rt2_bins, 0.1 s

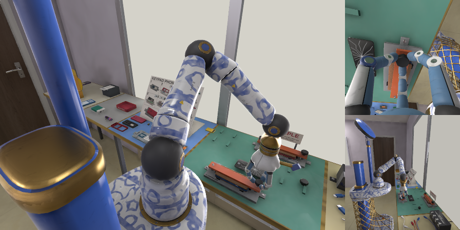R 362 -217 63, 0 -1 -100, -92 40 0, 22, tips 0 -18 145, 17 10 146, -17 10 146. Base. Camera -211 -231 623, 71 51 -48, 57 -82 -3

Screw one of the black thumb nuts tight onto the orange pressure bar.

0 128 128 128 128 128 117 221 128 128 128 128 128 128 128 128 128 128 128 128
